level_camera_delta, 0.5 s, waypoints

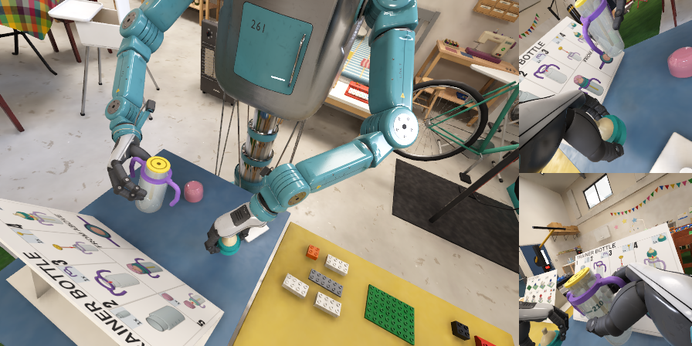R -162 446 356, 78 41 -48, -44 -19 -88, 51, tips 15 10 124, 21 76 125, 4 77 125. L 27 545 294, 1 100 2, 91 -2 41, 50, tips 15 -13 124, 22 -78 126, 4 -78 125. Base. Camera 613, 13 71 70, 98 -19 0

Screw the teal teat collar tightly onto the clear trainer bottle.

R500500500500500500485t502538491i499477494m501486496 L489411571514485486486t503463490i499524495m500513497
